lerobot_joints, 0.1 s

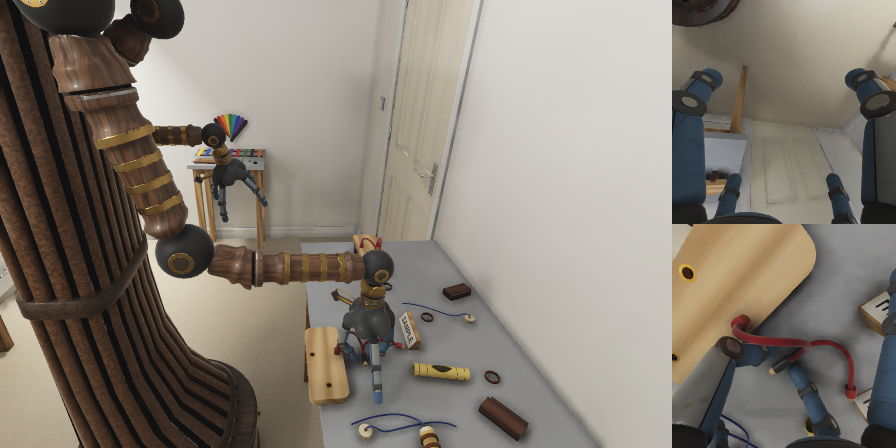R joints 12 10 -16 77 3 -86 4, 607 -236 18, 0 0 -100, 100 -1 0, 29, tips 0 -25 179, 146 0 157, 0 24 179, -144 0 160. L joints -8 -51 21 140 2 -76 -32, 239 425 190, 23 26 -94, -87 48 -8, 195, tips 0 110 179, 110 0 179, 0 -110 179, -110 0 179. Torso joints 605. Base. Camera 380 -902 757, 16 88 -45, 99 -15 6
{"right_j1.pos": 12.3, "right_j2.pos": 10.2, "right_j3.pos": -15.8, "right_j4.pos": 76.6, "right_j5.pos": 2.6, "right_j6.pos": -86.4, "right_j7.pos": 3.8, "right_grip.pos": 15, "right_thumb_x.pos": 0.0, "right_thumb_y.pos": -24.9, "right_thumb_z.pos": 178.9, "right_index_x.pos": 145.8, "right_index_y.pos": 0.1, "right_index_z.pos": 157.5, "right_middle_x.pos": -0.3, "right_middle_y.pos": 24.0, "right_middle_z.pos": 178.7, "right_ring_x.pos": -143.6, "right_ring_y.pos": 0.2, "right_ring_z.pos": 159.8, "left_j1.pos": -8.3, "left_j2.pos": -50.9, "left_j3.pos": 21.3, "left_j4.pos": 139.6, "left_j5.pos": 2.5, "left_j6.pos": -76.1, "left_j7.pos": -31.9, "left_grip.pos": 100, "left_thumb_x.pos": 0.0, "left_thumb_y.pos": 109.8, "left_thumb_z.pos": 178.8, "left_index_x.pos": 109.8, "left_index_y.pos": 0.0, "left_index_z.pos": 178.8, "left_middle_x.pos": 0.0, "left_middle_y.pos": -109.8, "left_middle_z.pos": 178.8, "left_ring_x.pos": -109.8, "left_ring_y.pos": 0.0, "left_ring_z.pos": 178.8, "t1.pos": 604.5, "forward.pos": 0.0, "left.pos": 0.0, "turn_left.pos": 0.0}

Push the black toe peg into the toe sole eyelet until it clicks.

{"right_j1.pos": 12.2, "right_j2.pos": 10.2, "right_j3.pos": -15.8, "right_j4.pos": 76.1, "right_j5.pos": 2.6, "right_j6.pos": -86.0, "right_j7.pos": 3.9, "right_grip.pos": 15, "right_thumb_x.pos": 0.0, "right_thumb_y.pos": -24.9, "right_thumb_z.pos": 178.9, "right_index_x.pos": 145.5, "right_index_y.pos": 0.1, "right_index_z.pos": 157.0, "right_middle_x.pos": -0.3, "right_middle_y.pos": 24.5, "right_middle_z.pos": 179.0, "right_ring_x.pos": -147.0, "right_ring_y.pos": 0.2, "right_ring_z.pos": 156.4, "left_j1.pos": -8.4, "left_j2.pos": -50.7, "left_j3.pos": 21.3, "left_j4.pos": 139.6, "left_j5.pos": 2.5, "left_j6.pos": -76.3, "left_j7.pos": -31.9, "left_grip.pos": 100, "left_thumb_x.pos": 0.0, "left_thumb_y.pos": 109.8, "left_thumb_z.pos": 178.8, "left_index_x.pos": 109.9, "left_index_y.pos": 0.0, "left_index_z.pos": 178.8, "left_middle_x.pos": 0.0, "left_middle_y.pos": -109.9, "left_middle_z.pos": 178.8, "left_ring_x.pos": -109.9, "left_ring_y.pos": 0.0, "left_ring_z.pos": 178.8, "t1.pos": 604.3, "forward.pos": 0.0, "left.pos": -0.2, "turn_left.pos": 0.0}
